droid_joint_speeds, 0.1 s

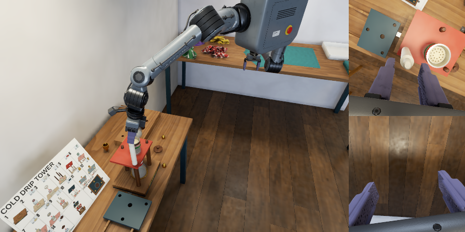R joints -6 -11 38 107 -38 -98 34, 329 -379 910, 0 1 -100, 58 82 0, 94. L joints 63 130 -115 77 -34 23 -77, -66 825 1095, 12 18 -98, 81 -59 -1, 38. Torso joints 606. Base. Camera -756 1049 1763, 66 -42 -62, -54 -84 -1

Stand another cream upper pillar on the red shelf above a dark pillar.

[0.00, 0.00, 0.00, 0.00, 0.00, 0.00, 0.00, 0.00, -0.08, 0.07, 0.08, 0.06, -0.03, 0.03, -0.01, 0.54, 0.000, 0.000, 0.000, 0.00]
